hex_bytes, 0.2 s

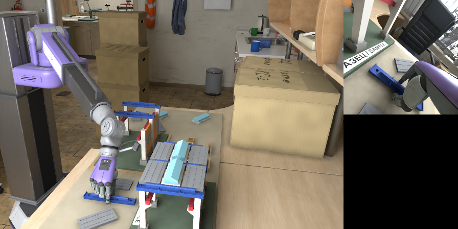R -197 647 826, 0 100 2, -17 2 -98, 12, tips 15 25 122, 15 68 123, 6 37 87, -8 32 78, -18 33 70. Base. Camera 673, 1 38 92, 100 -2 0

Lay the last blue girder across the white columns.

7FB807802800800800D978008008008058107FD800800800800800800800800800800800800
